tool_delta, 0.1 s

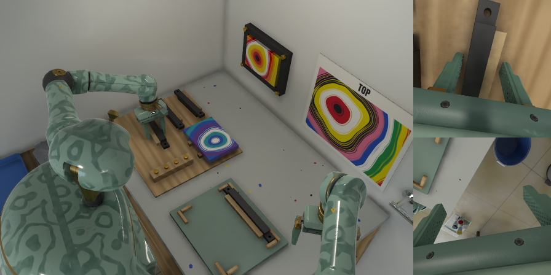R 273 865 451, -1 100 -1, 98 1 -19, 110. L -194 1091 1028, 10 98 -17, -87 0 -49, 52. Base. Camera 1118, 0 74 68, 100 0 0

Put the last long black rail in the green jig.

R500500500500500500500 L500500499500499500460
